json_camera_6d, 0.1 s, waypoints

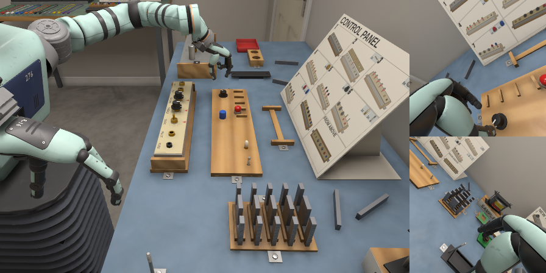R -159 69 353, 1 81 59, 100 0 -2, 81, tips 13 -10 103, 18 89 104, 3 90 105. L 50 -196 911, 0 81 58, -91 25 -34, 20, tips 13 -17 104, 13 -61 105, 5 -37 62. Base. Camera 457, -1 -81 -59
{"right": {"position": [-0.159, 0.069, 0.353], "rotation": [0.015, -0.589, 0.808, 1.000, 0.002, -0.016], "gripper": 0.081, "thumb": [0.013, -0.010, 0.103], "index": [0.018, 0.089, 0.104], "middle": [0.003, 0.090, 0.105]}, "left": {"position": [0.050, -0.196, 0.911], "rotation": [0.424, 0.524, -0.738, -0.906, 0.249, -0.343], "gripper": 0.020, "thumb": [0.013, -0.017, 0.104], "index": [0.013, -0.061, 0.105], "middle": [0.005, -0.037, 0.062]}, "base": [0.000, 0.000, 0.000]}

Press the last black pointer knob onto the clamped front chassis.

{"right": {"position": [-0.159, 0.069, 0.353], "rotation": [0.013, -0.590, 0.808, 1.000, -0.002, -0.018], "gripper": 0.081, "thumb": [0.013, -0.010, 0.103], "index": [0.018, 0.089, 0.104], "middle": [0.003, 0.090, 0.105]}, "left": {"position": [0.062, -0.179, 0.938], "rotation": [0.539, 0.492, -0.684, -0.842, 0.323, -0.431], "gripper": 0.018, "thumb": [0.012, -0.018, 0.104], "index": [0.013, -0.061, 0.105], "middle": [0.005, -0.037, 0.062]}, "base": [0.000, 0.000, -0.001]}
